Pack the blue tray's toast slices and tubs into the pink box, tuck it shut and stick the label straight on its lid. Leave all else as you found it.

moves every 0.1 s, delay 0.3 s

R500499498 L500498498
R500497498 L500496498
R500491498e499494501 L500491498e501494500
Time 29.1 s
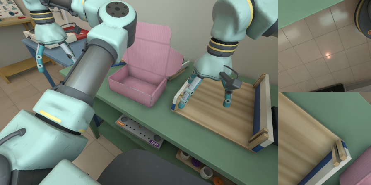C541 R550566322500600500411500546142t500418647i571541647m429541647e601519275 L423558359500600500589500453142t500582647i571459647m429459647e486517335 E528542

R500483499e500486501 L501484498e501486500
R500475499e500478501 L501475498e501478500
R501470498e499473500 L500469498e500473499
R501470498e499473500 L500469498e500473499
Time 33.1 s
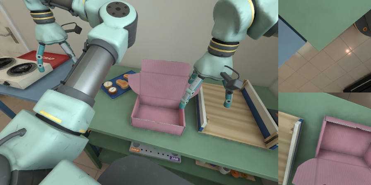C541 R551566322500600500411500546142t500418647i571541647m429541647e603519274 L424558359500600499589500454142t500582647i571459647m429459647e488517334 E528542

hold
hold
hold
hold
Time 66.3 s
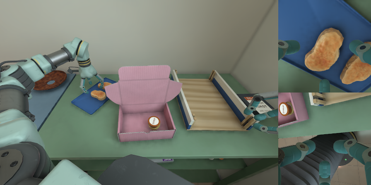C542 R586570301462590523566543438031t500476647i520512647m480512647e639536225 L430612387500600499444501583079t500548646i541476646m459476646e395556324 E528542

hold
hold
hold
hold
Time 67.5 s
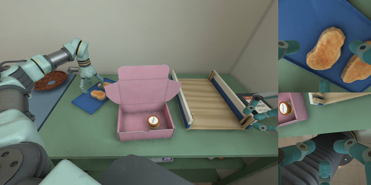C541 R586570302462590523566544438031t500476647i520512647m480512647e638536228 L430612388500600500444500583079t500548646i541476646m459476646e395556326 E528542

L517519503500505500500
L513521502501504500500
L506521500
L503520499
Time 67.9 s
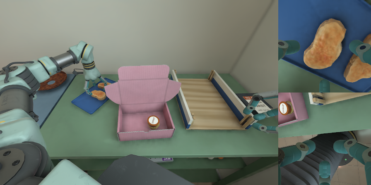C541 R586570302462590523566544438031t500476647i520512647m480512647e638536228 L436618389500600499450501587079t500548646i541476646m459476646e399559328 E528542

L500516498
L500511499500500500500
L500505498
L501501499
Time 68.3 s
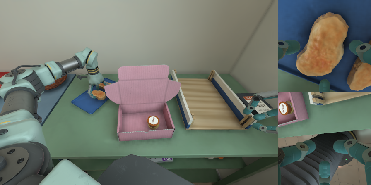C541 R586570302462590523566544438031t500476647i520512647m480512647e638536228 L437626389500600500452500588079t500548646i541476646m459476646e400562329 E528542

hold
Lt500496500i497502500m504502500
Lt500488500i490506500m510506500
Lt500488500
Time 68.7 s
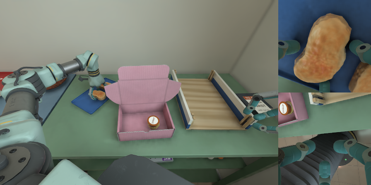C541 R586570302462590523565544438031t500476647i520512647m480512647e638536228 L437628389500600500452500588079t500548646i541476646m459476646e400563329 E528542

Lt500490500i490506500m509505500
Lt500497499i496503499m505503499
Lt500493498i491505498m509505498
Lt500490498i488507497m512507497
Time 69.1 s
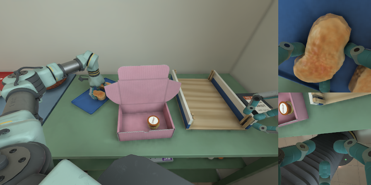C541 R586570302462590523566544438031t500476647i520512647m480512647e638536228 L437628389500600500452500587059t500537647i533481646m467481646e400563329 E528542

L500494498
L500489498t500492498i490506497m510506497
L500481499t500493499i491505498m509505498
L500476499t500495499i494503499m506503499
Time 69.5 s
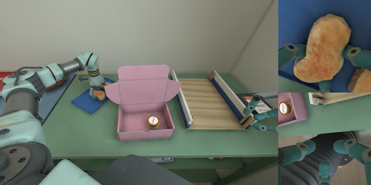C541 R586570302462590523566544438031t500476647i520512647m480512647e638536228 L437627389500600500452500587047t500531646i528484646m473485645e400563329 E528542

L500473498t500497500i496502500m503501500
L501474498i497502500m502501500
L501482499t500498500i498501500m502501500
Lt500498500m502501500
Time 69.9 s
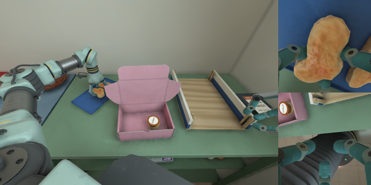C541 R586570302462590523566544438031t500476647i520512647m480512647e638536228 L437620389500600500451500587044t500530646i526485646m475486646e400560329 E528542

Lm502501500
L500498498i498501499
L500498498t500498499m502501499
L500498497
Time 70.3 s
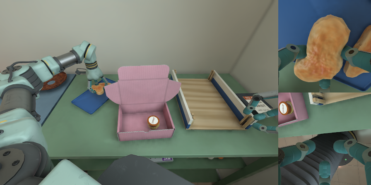C541 R586570302462590523566544438031t500476647i520512647m480512647e638536228 L437616389500600500452500587047t500531647i528484647m473485647e400558329 E528542

L501497494500501500500m502501499
L501495488500502499500
L502492477500504498500t500498500
L502489465500505497500
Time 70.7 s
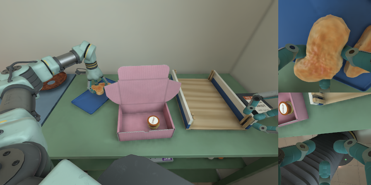C541 R586570302462590523566544438031t500476647i520512647m480512647e638536228 L437616389500600500452500588048t500532647i529483647m472484647e399558329 E528542

L503486453500508496500i498502500
L504483444500509495500
L505482438500510495500m502501500
L507482437500511495500
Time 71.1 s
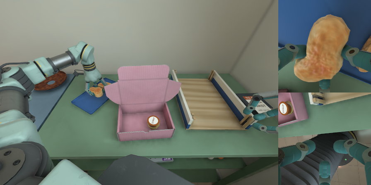C541 R586570302462590523566544438031t500476647i520512647m480512647e638536227 L438613378503600500457501590049t500532647i529483647m472484647e392557322 E528542

L511483438500511495500
L517484441500511495500
L525486444500511497500
L532488447500511498500
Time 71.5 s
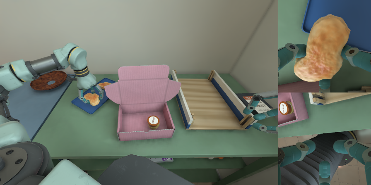C541 R586570302462590523565544438031t500476647i520512647m480512647e638536228 L441607357509600500470503595050t500532647i529483647m472484647e381553311 E528542

L539490453500510499500
L545493460500510500500
L551496470501511502500
L556499479501511504500e551510554
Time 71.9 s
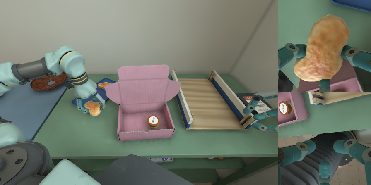C541 R586570302462590523566544438031t500476647i520512647m480512647e638536228 L452603338512599500483502598050t500532647i529483647m472484647e380552310 E528542

L560502490501511505500
L562505497501510505500
L560508501501510505500
L555512502501509505500
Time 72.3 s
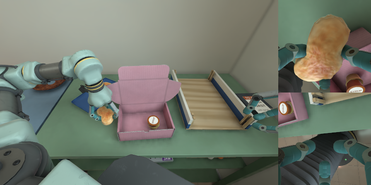C541 R586570302462590523566543438031t500476647i520512647m480512647e638536228 L471603330508600499496501600050t500532647i529483647m472484647e397556327 E528542

L544519502501507504500
L533526501501505503500
L521533501500503501500
L512537501
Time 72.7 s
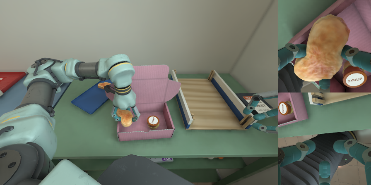C541 R586570302462590523565544438031t500476647i520512647m480512647e638536228 L491607330501600500508500600050t500532647i529483647m472484647e421559341 E528542

L506536500
L503531500
L502522500
L501514500501500500500
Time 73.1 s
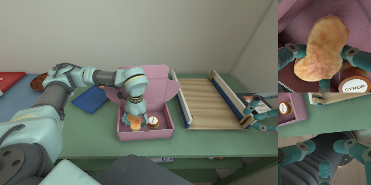C541 R586570302462590523565544438031t500476647i520512647m480512647e638536228 L497620331500600499510501599050t500532647i529483647m472484647e428566342 E528542

Lt500501499i499500499m500500499
Lt500505499i503498499m496497499
Lt500508499i506497499m493496499
Lt500507500i506497500m494496500
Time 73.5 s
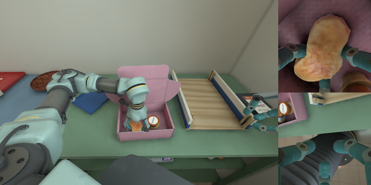C541 R586570302462590523565544438031t500476647i520512647m480512647e638536228 L498627331500600500510500599050t500533647i529483647m471484647e428570342 E528542

hold
Li502499500
hold
hold
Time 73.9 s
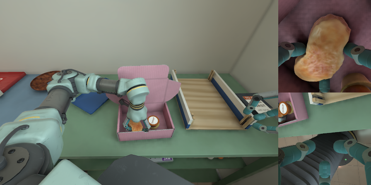C541 R586570302462590523565544438031t500476647i520512647m480512647e638536228 L498627331500600500510500599065t500541646i535480647m465480647e428570342 E528542

hold
hold
hold
L498500500
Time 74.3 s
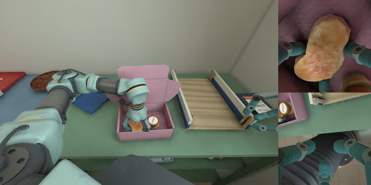C541 R586570302462590523565544438031t500476647i520512647m480512647e638536228 L498627331500600500510500599067t500541647i536480647m464479647e428570342 E528542

hold
hold
hold
L500494498
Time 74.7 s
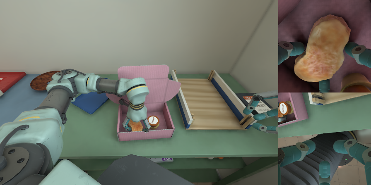C541 R586570302462590523565544438031t500476647i520512647m480512647e638536228 L497627332500600500510500599067t500541647i536480647m464479647e428570342 E528542

L500487498
L500474496
L498463495t500504500i503498500m496498500
L493452494501499499500t500509500i507495500m492496500
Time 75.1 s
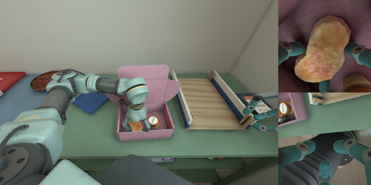C541 R586570302462590523565544438031t500476647i520512647m480512647e638536228 L497626331500600500510500599067t500541647i536480647m464479647e428569342 E528542

L487445495502498499500i507496500m493496500
L478443497503497498500
L470445498503496497500
L461448500504495496500
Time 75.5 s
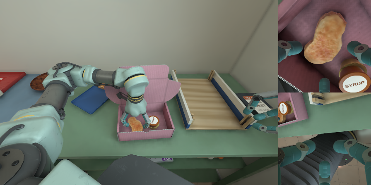C541 R586570302462590523565544438031t500476647i520512647m480512647e638536228 L495610330501600501509499600080t500548647i541476647m458476647e426560343 E528542

L456450502505494496500
L454452504505493496500
L454455507505493496500
L456460515504493496500
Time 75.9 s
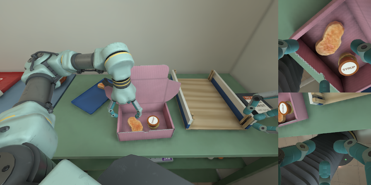C541 R586570302462590523565544438031t500476647i520512647m480512647e638536228 L483591330505600507503493600083t500550647i543475647m457475647e413549338 E528542

L458466524503493497500
L461474535501493498500
L463481543501493499500
L467490549500493499500
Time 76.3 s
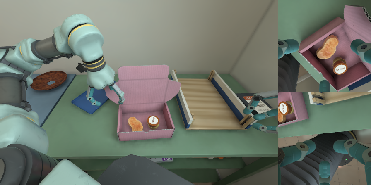C541 R586570302462590523565544438031t500476647i520512647m480512647e638536228 L467577336510599513494488599083t500550647i543475647m457475647e396544326 E528542

L470499552499493500500
L476511552498493501500
L480521552498493502500
L485530552497493502500
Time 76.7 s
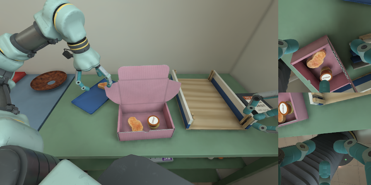C541 R586570302462590523565544438031t500476647i520512647m480512647e638536228 L455572353510599513485489598084t500550647i543475647m457475647e390544320 E528542

L487535552497493502500
L488538552497493502500
L488538552497493503500
L489538552497493503500
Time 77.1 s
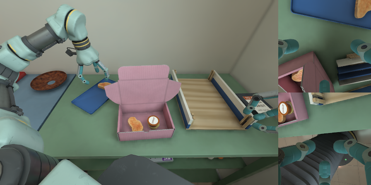C541 R586570302462590523565544438031t500476647i520512647m480512647e638536228 L448582372508599509477493597084t500550647i543475647m457475647e393546323 E528542

L489538551497493503500
L490538551498493503500
L490537550498493503500
L492533545498494503500
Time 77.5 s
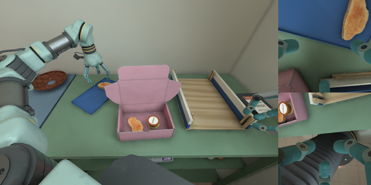C541 R586570302462590523566544438031t500476647i520512647m480512647e638536228 L443596391504600504468497595084t500550647i543475647m457475647e401550330 E528542

L493528538498495502500
L496519527499497502500
L498512516500498501500
L500505507501499501500
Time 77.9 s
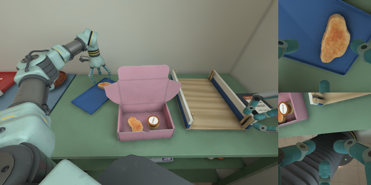C541 R586570302462590523566544438031t500476647i520512647m480512647e638536227 L439608407501600500461500592084t500550647i543475647m457475647e417553339 E528542

hold
hold
hold
hold
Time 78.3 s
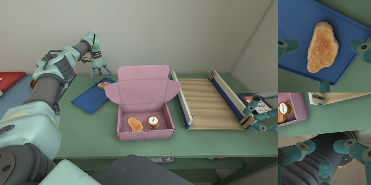C541 R586570302462590523565544438031t500476647i520512647m480512647e638536227 L437612412500600500459500591084t500550647i543475647m457475647e425554342 E528542

hold
hold
L501498497
L502498496
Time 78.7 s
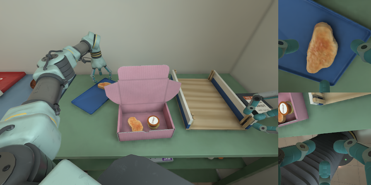C541 R586570302462590523565544438031t500476647i520512647m480512647e638536227 L438612412500600500459500591084t500550647i543475647m457475647e425554342 E528542

hold
hold
hold
L504503498500496500500
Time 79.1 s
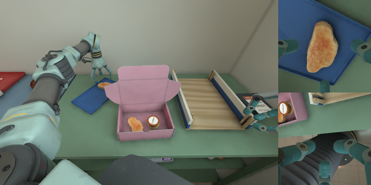C541 R586570302462590523566544438031t500476647i520512647m480512647e638536227 L438612412500600500460500591084t500550647i543475647m457475647e424554342 E528542

L508509497500492500500
L512517496500488500500
L513523496500486500500
L510526497500490500500
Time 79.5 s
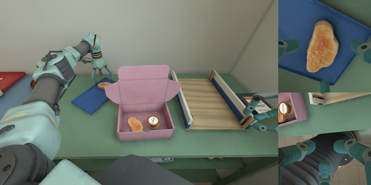C541 R586570302462590523566544438031t500476647i520512647m480512647e638536227 L439614412500600500456500590084t500550647i543475647m457475647e425555342 E528542

L506525498
L502521498500498500500
L500516498
L500508498
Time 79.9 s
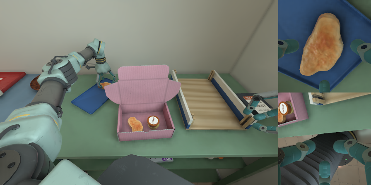C541 R586570302462590523565544438031t500476647i520512647m480512647e638536227 L443623412500600500445500583084t500550647i543475647m457475647e426560342 E528542

hold
hold
Lt500496500i496502500m504502500
Lt500488500i490506500m510506500
